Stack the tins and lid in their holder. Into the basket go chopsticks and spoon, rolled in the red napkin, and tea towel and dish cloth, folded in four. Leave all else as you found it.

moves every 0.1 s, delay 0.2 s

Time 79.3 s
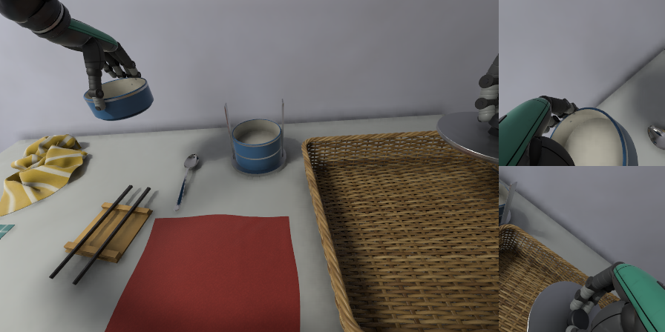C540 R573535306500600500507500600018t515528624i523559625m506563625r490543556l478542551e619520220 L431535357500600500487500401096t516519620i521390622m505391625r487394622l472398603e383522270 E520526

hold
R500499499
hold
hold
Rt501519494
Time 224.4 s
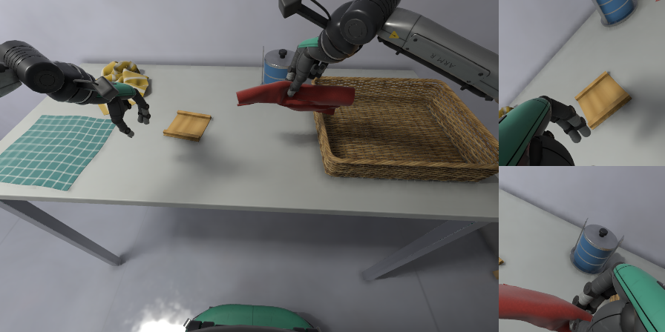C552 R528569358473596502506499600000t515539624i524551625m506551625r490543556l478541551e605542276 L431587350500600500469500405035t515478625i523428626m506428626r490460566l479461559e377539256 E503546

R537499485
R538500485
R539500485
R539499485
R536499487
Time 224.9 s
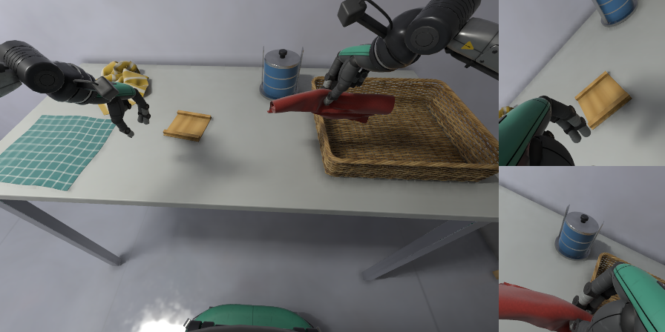C552 R547569350473596502506499600000t515539624i524551625m506551625r490543556l478541551e617540261 L431587350500600500469500405035t515478625i523428626m506428626r490460566l479461559e377539256 E503546

R531499489
R524500491
R517500493
R508499497
R502499499
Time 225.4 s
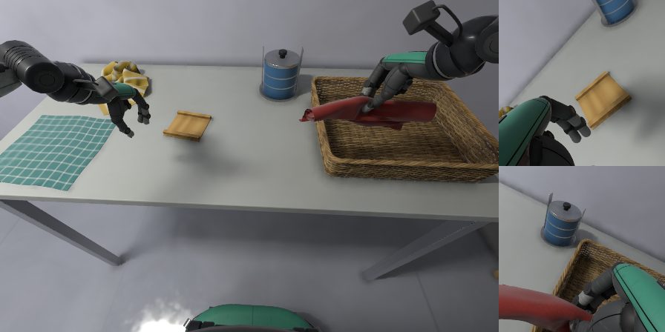C552 R564569343473596502505500600000t515539624i524551625m506551625r490543556l478541551e624537248 L431587350500600500469500405035t515478625i523428626m506428626r490460566l479461559e377539256 E503546

R500500500
hold
hold
hold
B501499500
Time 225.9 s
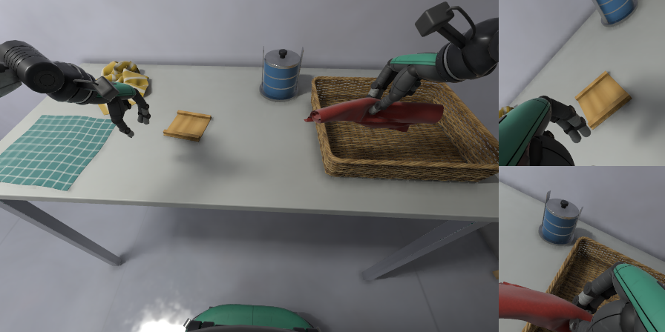C552 R565569343473596502505500600000t515539624i524551625m506551625r490543556l478541551e624537248 L431587350500600500469500405035t515478625i523428626m506428626r490460566l479461559e377539256 E503546

B503497500
B504496500
B504495500
B505495500
B506494500
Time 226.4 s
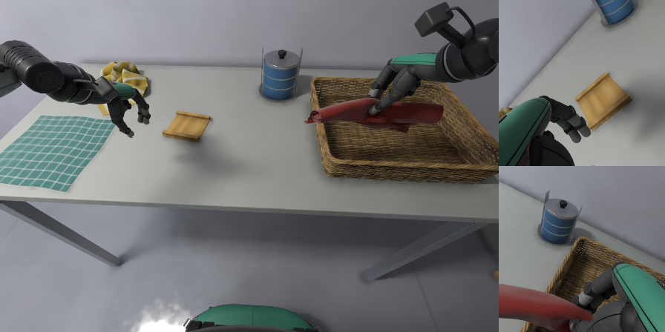C552 R565569343473596502505500600000t515539624i524551625m506551625r490543556l478541551e624537248 L431587350500600500469500405035t515478625i523428626m506428626r490460566l479461559e377539256 E503546

B507493500
B507493500
B508493500
B508493500
B507493500
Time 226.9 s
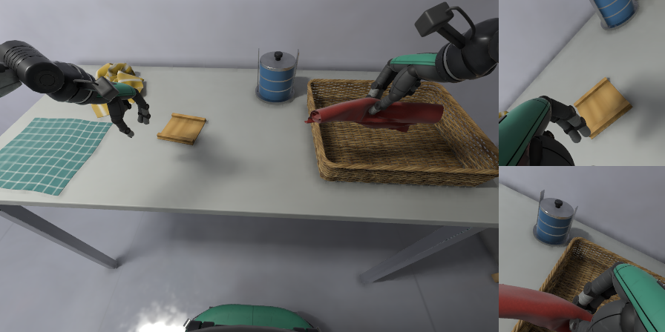C552 R565569343473596502505500600000t515539624i524551625m506551625r490543556l478541551e624537248 L431587350500600500469500405035t515478625i523428626m506428626r490460566l479461559e377539257 E503546

B506493500
B506493500
B506494500
B505495500
B504497500
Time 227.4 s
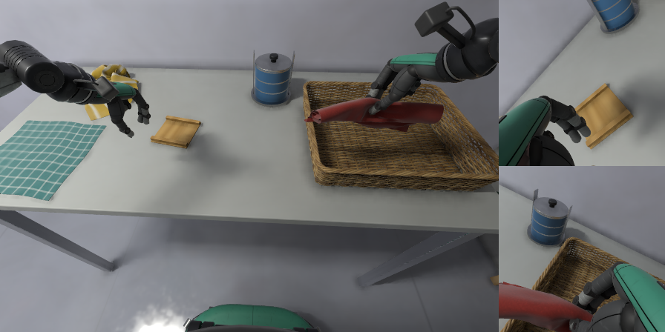C552 R565569343473596502505500600000t515539624i524551625m506551625r490543556l478541551e624537248 L431587350500600500469500405035t515478625i523428626m506428626r490460566l479461559e377539257 E503546

B502498500
L499499499
B501499500
B502499500
B502498500
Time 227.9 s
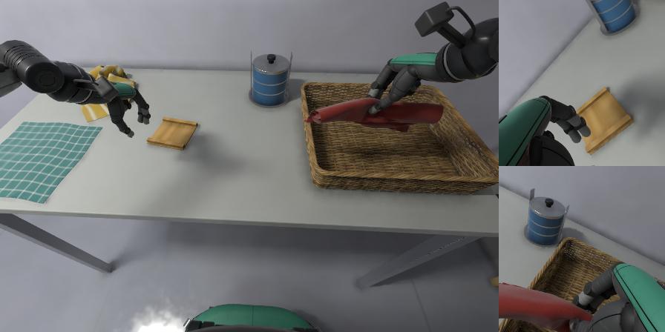C552 R565569343473596502505500600000t515539624i524551625m506551625r490543556l478541551e624537248 L431587350500600500469500405035t515478625i523428626m506428626r490460566l479461559e377539256 E503546

B503497500
B504496500
B505495500
B506494500
B507493500
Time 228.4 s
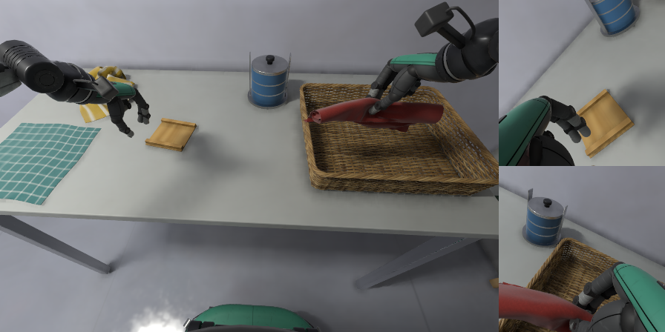C552 R565569343473596502505500600000t515539624i524551625m506551625r490543556l478541551e624537248 L431587350500600500469500405035t515478625i523428626m506428626r490460566l479461559e377539256 E503546

B507493500
B507493500
B507493500
B507492500
B507493500
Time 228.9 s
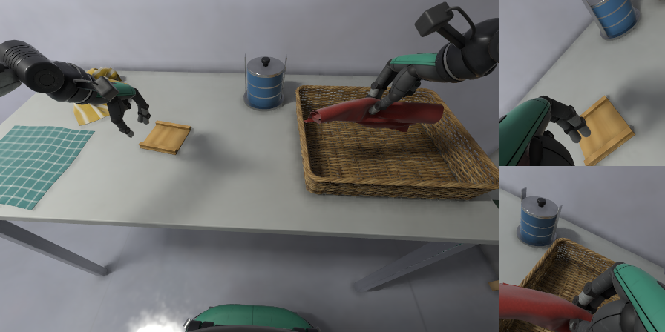C552 R565569343473596502505500600000t515539624i524551625m506551625r490543556l478541551e624537248 L431587350500600500469500405035t515478625i523428626m506428626r490460566l479461559e377539256 E503546

B507494500
B506494500
B505495500
B504496500
B503497500
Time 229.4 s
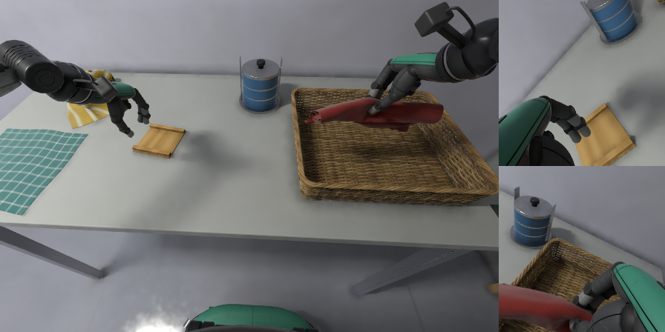C552 R565569343473596502505500600000t515539624i524551625m506551625r490543556l478541551e624537248 L431587350500600500469500405035t515478625i523428626m506428626r490460566l479461559e377539256 E503546

hold
B501498500
B506493500
B515485500
B524477500
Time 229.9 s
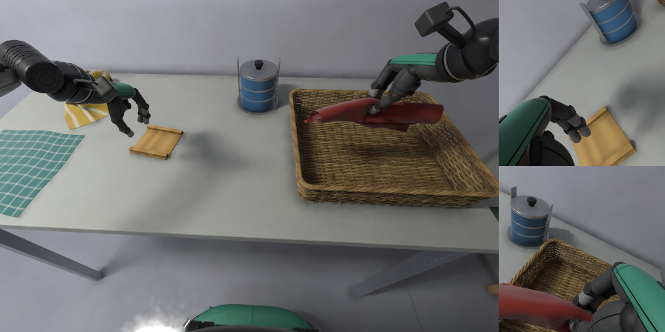C552 R565569343473596502505500600000t515539624i524551625m506551625r490543556l478541551e625537249 L431587350500600500469500405035t515478625i523428626m506428626r490460566l479461559e378539257 E503546

B529471500
B530470500
B527473500
B519481500
B509491500
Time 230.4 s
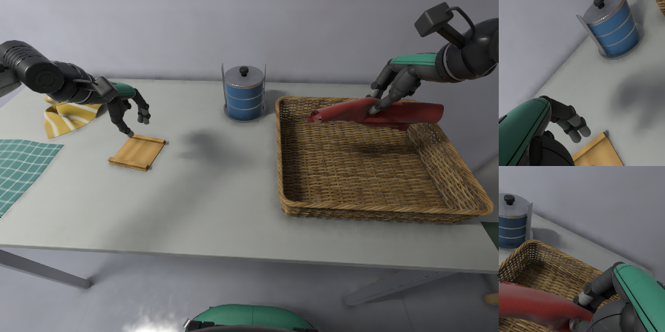C552 R565569343473596501505500600000t515539624i524551625m506551625r490543556l478541551e624537248 L431587350500600500469499405035t515478625i523428626m506428626r490460566l479461559e377539256 E503546

hold
hold
hold
hold
hold
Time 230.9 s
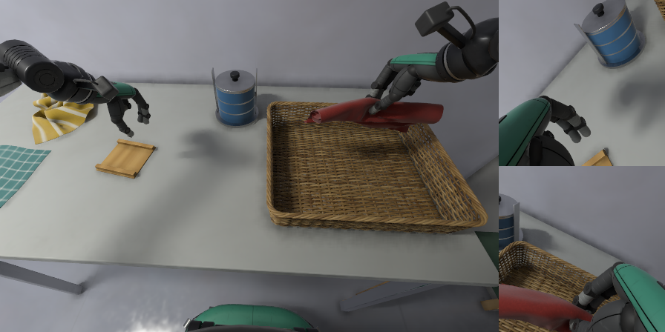C551 R565568343473596502505500600000t515539624i524551625m506551625r490543556l478541551e625537248 L431587351500600500469500405035t515478625i523428626m506428626r490460566l479461559e378539257 E503546

hold
hold
hold
hold
hold
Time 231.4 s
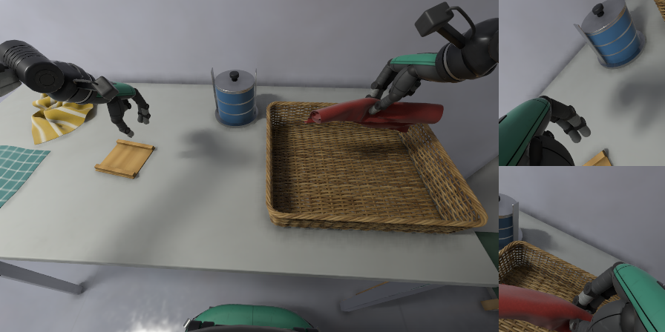C552 R565569343473596502505500600000t515539624i524551625m506551625r490543556l478541551e624537248 L431587350500600500469500405035t515478625i523428626m506428626r490460566l479461559e377539256 E503546

hold
hold
hold
hold
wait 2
R501507500
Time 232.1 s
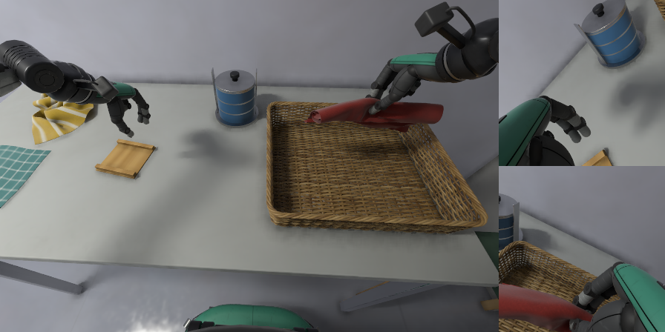C552 R565569343473596502505500600000t515539624i524551625m506551625r490543556l478541551e624537248 L431587350500600500469500405035t515478625i523428626m506428626r490460566l479461559e377539256 E503546

R501515500
R502523499
R502528500
R502532500
R502532500
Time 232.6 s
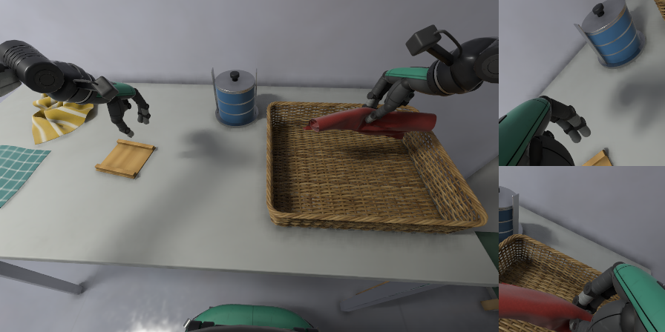C552 R566578343473596501505500600000t515539624i524551625m506551625r490543556l478541551e624539247 L431587350500600500469500405035t515478625i523428626m506428626r490460566l479461559e377539256 E503546

R502531500500500501500
R501530501
R501529501
R501527503
R501524511
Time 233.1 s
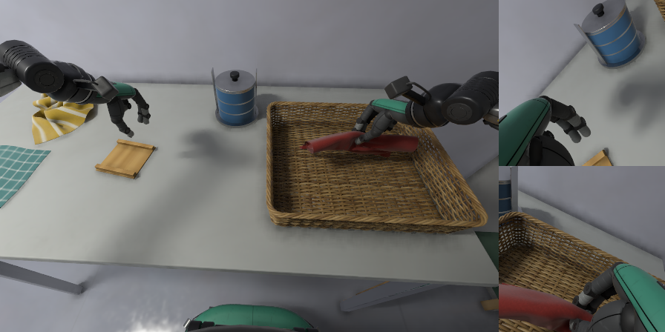C552 R567595343472596501505500600000t515539624i524551625m506551625r490543556l478541551e624543246 L431587350500600500469500405035t515478625i523428626m506428626r490460566l479461559e377539256 E503546

R501520520
R501515527
R501511529500500499500
R501506527
R501504523
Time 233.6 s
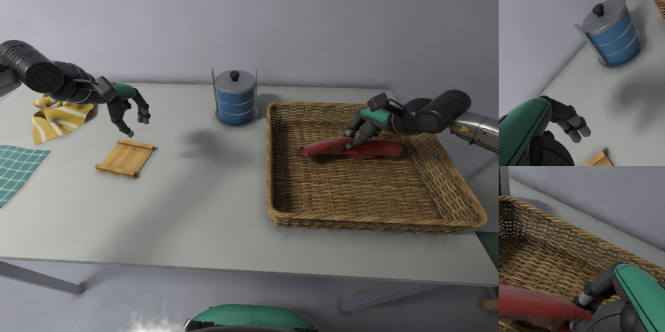C552 R567605354472596501505501600000t515539624i524551625m506551625r490543556l478541551e619549255 L431587350500600500469500405035t515478625i523428626m506428626r490460566l479461559e377539256 E503546

R501502517501501499500
R501500513
R501499507500500499500
hold
hold
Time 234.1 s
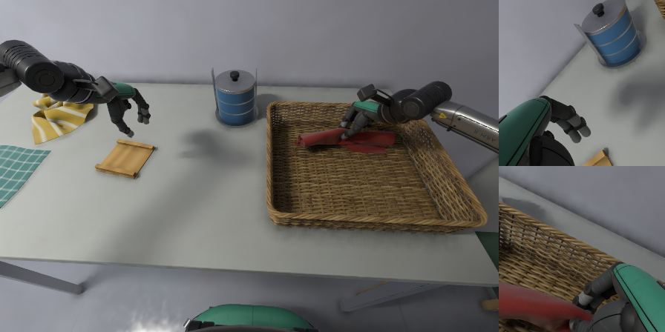C552 R568606363474596501505501600000t515539624i524551625m506551625r490543556l478541551e614551261 L431587350500600500469500405035t515478625i523428626m506428626r490460566l479461559e377539256 E503546

R500500499
R500500500
R500501506502500499500
R500503511503500498500
R500505514503500497500
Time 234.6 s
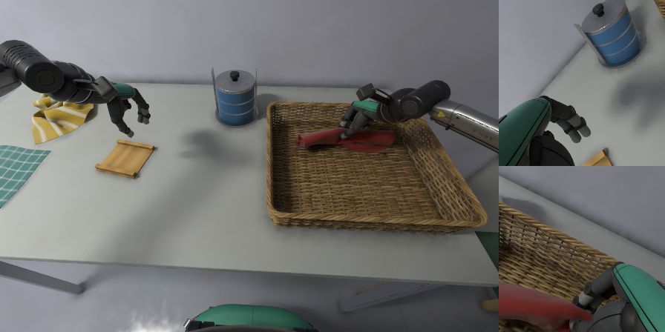C552 R568607364474597502505499600000t515539624i524551625m506551625r490543556l478541551e614551262 L431587350500600500469500405035t515478625i523428626m506428626r490460566l479461559e377539256 E503546

R500506515504501497500
R500507509506501496500
R500508501507501496500
R500507497507500496500
R499505496506500496500
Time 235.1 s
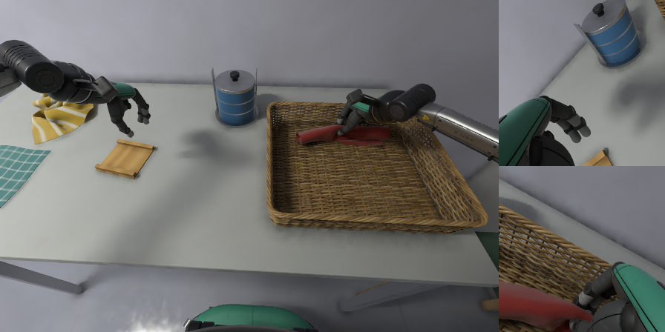C552 R568611369481598510506491599000t515539624i524551625m506551625r490543556l478541551e612554264 L431587350500600500469500405035t515478625i523428626m506428626r490460566l479461559e377539256 E503546

R499504497505500497500
R499503498
R500503499501500500500e501498499
R500502499
hold
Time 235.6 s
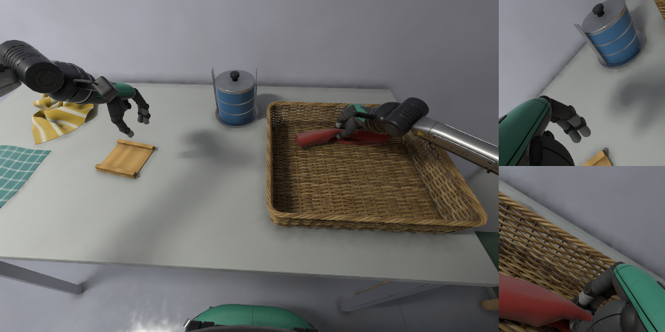C552 R568612369485597518505483598000t515539624i524551625m506551625r490543556l478541551e613555262 L431587350500600500469500405035t515478625i523428626m506428626r490460566l479461559e377539256 E503546

hold
hold
hold
hold
hold
Rt502515495i498493497m500492496
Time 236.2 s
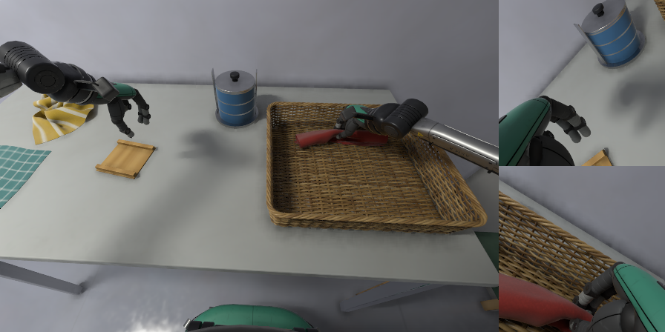C551 R568612369485597518505483598000t515539624i524551625m506551625r490543556l478541551e613555262 L431587350500600500469500405035t515478625i523428626m506428626r490460566l479461559e377539256 E503546

Rt501505497i499501499m500501498r500499502l501500501
Rt500490500i500513501m500515500r500499503l501498503
Rt500479501i501522500m499521500r500498508l501498507
R500500500t500477502i500518501r500498507l500499504
Rt499479501i500513500m500512500l500500502
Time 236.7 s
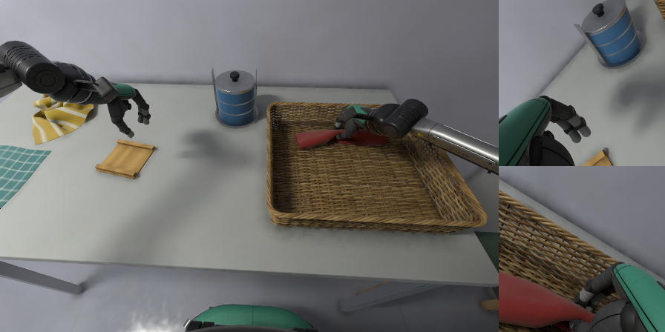C552 R568612369485597518505483598015t516533623i524563626m506564625r490541560l479540555e613555262 L431587350500600500469500405035t515478625i523428626m506428626r490460566l479461559e377539256 E503546

R500499500499500500500t500492500r500500502l500500502
R500498500t500499500
Rt500503500r500500501
Rl500500501
R500499500
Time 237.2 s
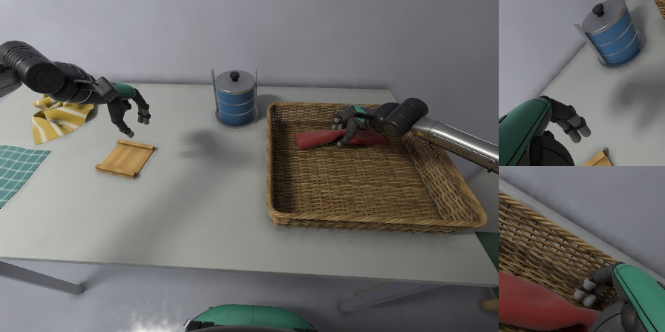C552 R568613368485597516505484599044t515517624i524575626m506575625r490540566l478539559e613554262 L431587350500600500469500405035t515478625i523428626m506428626r490460566l479461559e377539256 E503546

hold
R500499499
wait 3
R500492500499500499500t500501500i500498500
R500483500498501498500t500506499i500496499m500498499r500500499
R500474499497501498500t500502500i500497500m500498500r499500500
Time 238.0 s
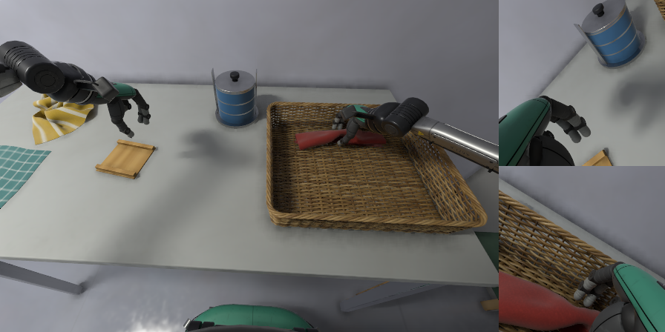C552 R568612368485598516505484599043t515518624i524575626m506575625r490540566l478539559e613554262 L431587350500600500469500405035t515478625i523428626m506428626r490460566l479461559e377539256 E503546

R500470498496500498500t500503500i500498500
R499466497495500497500t500508499i499495499m500496499r500500498l501500498
R499466495495500496500t500500501i500499500m500500501r500500501l501500500
R500467490496500496500t500505500i500498500m500497500r500500499l501500500
R502469485496500496500t500496501i500503501m500500501r500500501l500500501
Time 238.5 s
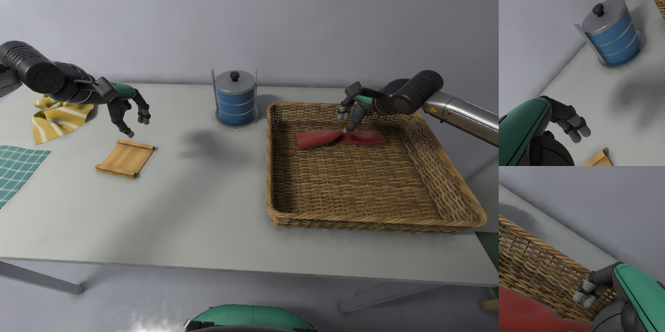C552 R568597367489599510506491599031t515525624i523569625m506572624r490540565l479539558e614548264 L431587350500600500469500405035t515478625i523428626m506428626r490460566l479461559e377539256 E503546

R503471480496500496500i500502500
R503472478496500496500r500500501
R503475479496500497500
R503480482496500497500
R503485486497500497500
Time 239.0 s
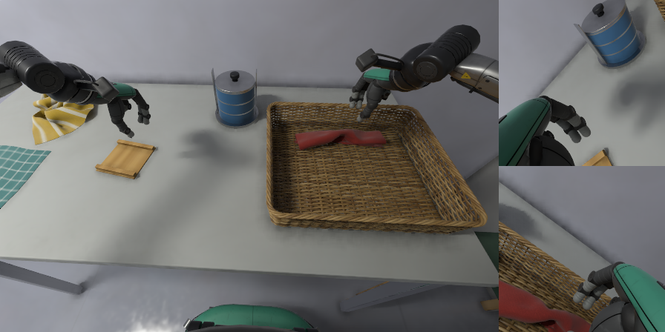C552 R569581358497600503505497600035t515522625i524572625m506572625r490540566l479539559e617541261 L431587350500600500469500405035t515478625i523428626m506428626r490460566l479461559e377539256 E503546

R502489489
R501494494
hold
hold
hold
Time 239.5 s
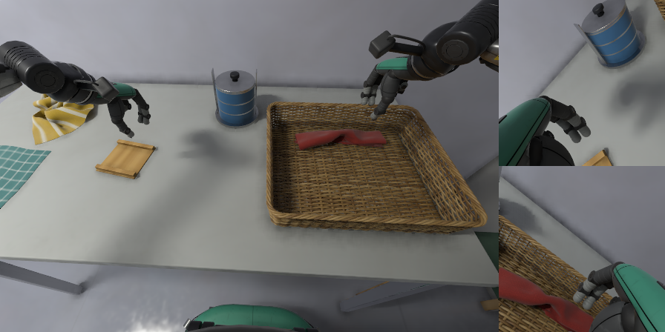C552 R570575352500600500505500600036t515521625i524572625m506572625r490540566l479539559e619539259 L431587350500600500469500405035t515478625i523428626m506428626r490460566l479461559e377539256 E503546

hold
hold
R498500499500500501500
R494500499500501504500
R488501499499502508500
R481501499499504512500e500500501
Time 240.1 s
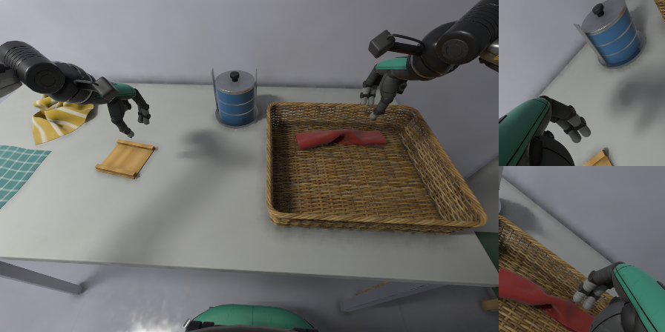C552 R569576351497600500506500600036t515521625i524572625m506572625r490540566l479539559e619540259 L431587350500600500469500405035t515478625i523428626m506428626r490460566l479461559e377539256 E503546

R475500498499505516500e500498501
R470499496498506521500
R465497495497508526500
R460495494495510530500e500504499
R457491493492511533500e500501500
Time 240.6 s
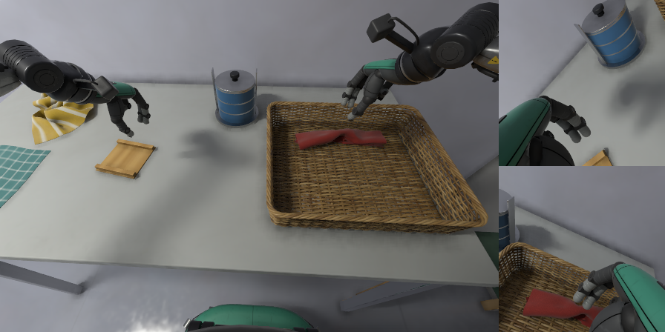C552 R554575350464593499515507599036t515521625i524572625m506572625r490540566l479539559e619540259 L431587350500600500469500405035t515478625i523428626m506428626r490460566l479461559e377539256 E503546

R456486492489512537500e500503499
R456481491486514541500e500505498
R457477491482516543500e500505498
R461473491477517545500e500505499
R466469493473517548500e500505499
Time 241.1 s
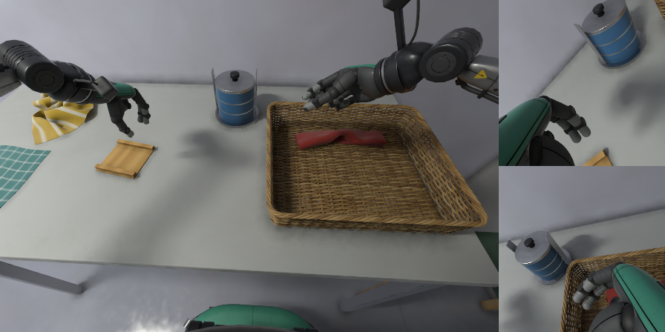C552 R528566346412548499522542588036t515521625i524572625m506572625r490540566l479539559e618542259 L431587350500600500469500405035t515478625i523428626m506428626r490460566l479461559e377539256 E503546

R473467496469518549500e500506498
R480467500465518550500e499506498
R488469502462517551500e499506498
R495473505459516552500e500506498
R502480509456514552500
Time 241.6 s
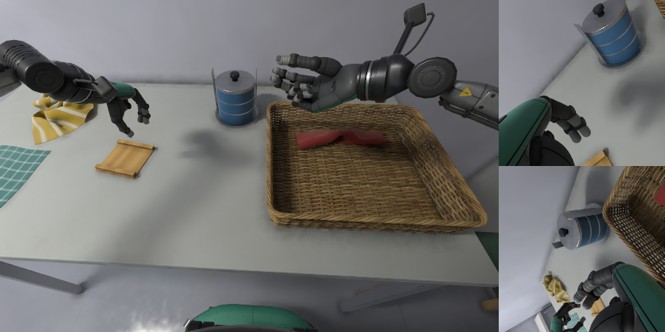C552 R514546346410467528482588545036t515521625i524572625m506572625r490540566l479539559e618545258 L431587350500600500469500405035t515478625i523428626m506428626r490460566l479461559e377539256 E503546

R507486511455513552500
R511494512454513551500
R514502511454512551500
R515510510455512551500e498509498
R515517509456511549500e499506498
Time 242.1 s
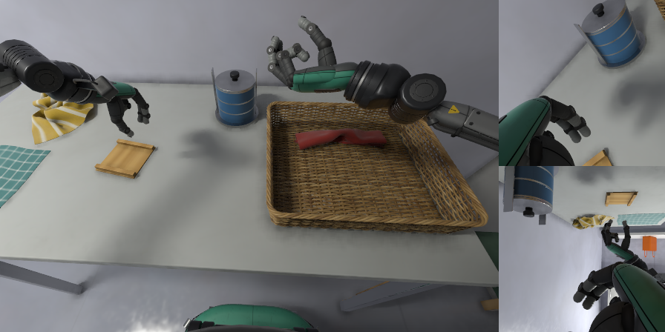C552 R521539354470455584412548495036t515521625i524572625m506572625r490540566l479539559e618548257 L431587350500600500469500405035t515478625i523428626m506428626r490460566l479461559e377539256 E503546

R514520506458511548500e499505498
R513526503460512546500e499507498
R512529500463513544500e499506499
R510530498465514541500e499505499
R509529495468514538500e499504498
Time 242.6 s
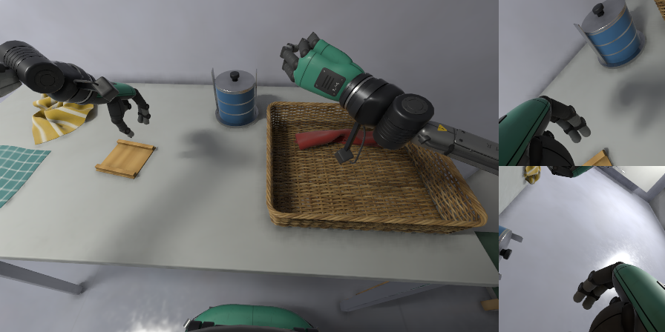C552 R530554357505520598409461513036t515521625i524572625m506572625r490540566l479539559e617551256 L431587350500600500469500405035t515478625i523428626m506428626r490460566l479461559e377539256 E503546

R507528492472514534500e499504498
R506528491474514530500e500504499
R505525491477513527500e500503499
R504522491480512523500e500503499
R504518491484511519500e500502499
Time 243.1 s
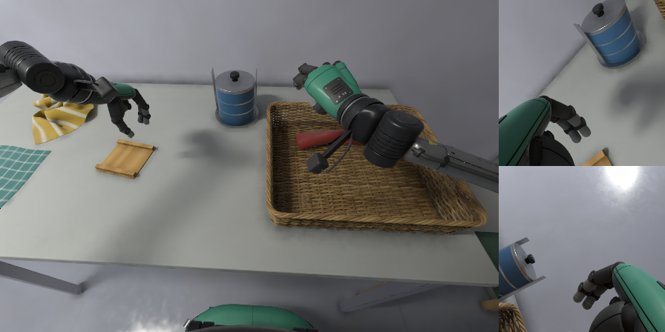C552 R533571352498568573453435560036t515521625i524572625m506572625r490540566l479539559e617553255 L431587350500600500469500405035t515478625i523428626m506428626r490460566l479461559e377539256 E503546

R503515491487510515500e499502499
R502512493490508511500e499501500
R501508495492505508500
R501505497495503504500
hold
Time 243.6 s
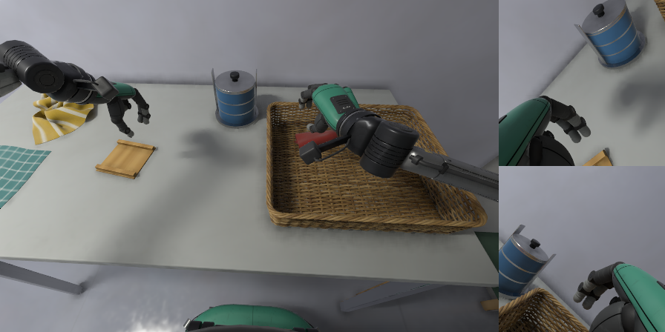C552 R534580348488581557482442579036t515521625i524572625m506572625r490540566l479539559e617554255 L431587350500600500469500405035t515478625i523428626m506428626r490460566l479461559e377539256 E503546

hold
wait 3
B499502500
B499505500
B499508500
B498512500
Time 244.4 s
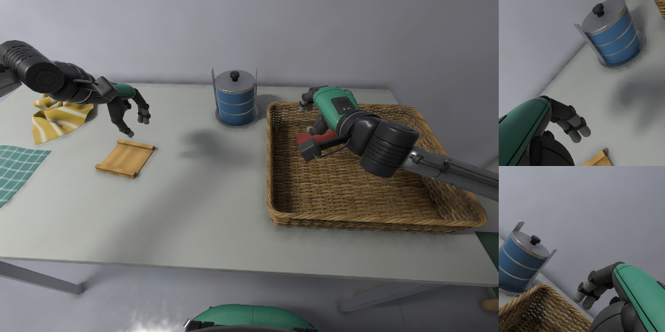C552 R535580347488582556483443580036t515521625i524572625m506572625r490540566l479539559e616554255 L431587350500600500469500405035t515478625i523428626m506428626r490460566l479461559e376539256 E503546

B496516500
B496519500
B496523500
B495526500
B494530500
